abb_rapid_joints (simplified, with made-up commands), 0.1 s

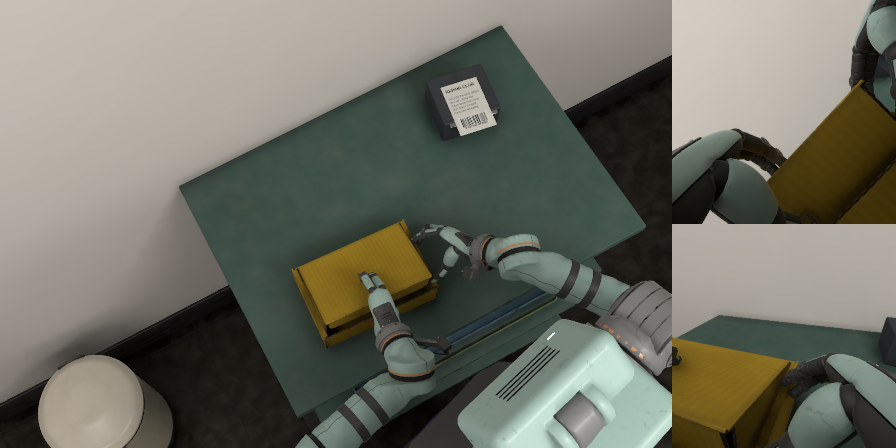R joints -10 27 -13 123 35 -57 77, 390 -193 857, 25 63 -74, 92 -39 -3, 71, tips 16 -1 105, 20 83 105, 3 82 105. L joints 44 19 -81 106 1 -88 110, 405 -73 874, 47 -17 -86, -81 29 -50, 50, tips 13 -13 105, 18 -74 105, 4 -76 105. Torso joints 303. Base. Camera 55 253 2469, 29 -22 -93, -70 -72 -5
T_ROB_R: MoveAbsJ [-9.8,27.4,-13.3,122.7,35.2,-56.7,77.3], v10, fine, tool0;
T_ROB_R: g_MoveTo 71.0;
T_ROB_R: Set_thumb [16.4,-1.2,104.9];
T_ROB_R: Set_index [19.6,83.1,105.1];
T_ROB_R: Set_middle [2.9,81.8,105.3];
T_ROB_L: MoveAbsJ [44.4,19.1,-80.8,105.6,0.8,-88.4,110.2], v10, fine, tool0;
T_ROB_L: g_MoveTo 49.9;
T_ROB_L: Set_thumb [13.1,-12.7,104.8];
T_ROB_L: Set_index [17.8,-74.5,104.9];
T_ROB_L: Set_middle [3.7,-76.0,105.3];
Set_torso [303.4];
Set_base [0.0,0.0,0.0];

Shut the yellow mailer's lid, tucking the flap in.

T_ROB_R: MoveAbsJ [-9.4,27.7,-13.6,122.1,35.9,-57.0,77.2], v30, fine, tool0;
T_ROB_R: g_MoveTo 72.0;
T_ROB_R: Set_thumb [12.6,-3.1,104.4];
T_ROB_R: Set_index [17.6,81.9,105.3];
T_ROB_R: Set_middle [3.2,81.9,105.4];
T_ROB_L: MoveAbsJ [44.3,19.0,-79.2,106.7,6.1,-89.5,107.7], v80, fine, tool0;
T_ROB_L: g_MoveTo 34.4;
T_ROB_L: Set_thumb [13.2,-16.5,104.5];
T_ROB_L: Set_index [17.7,-70.7,105.2];
T_ROB_L: Set_middle [3.7,-74.8,105.3];
Set_base [0.0,-0.2,0.0];
